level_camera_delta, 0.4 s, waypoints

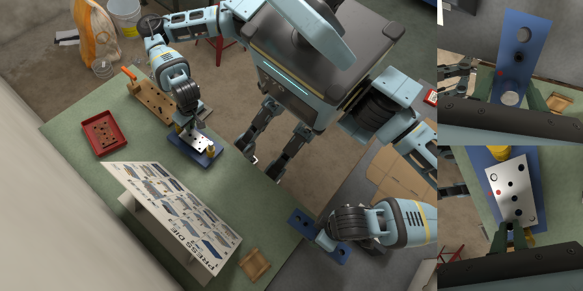R -72 868 509, 0 100 1, -68 1 -74, 12. L 349 853 115, -1 100 0, -63 -1 -77, 56. Base. Camera 938, 4 89 45, 100 -4 0

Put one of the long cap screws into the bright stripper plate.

R499499501500400500515 L500491501500500500490 B500500500
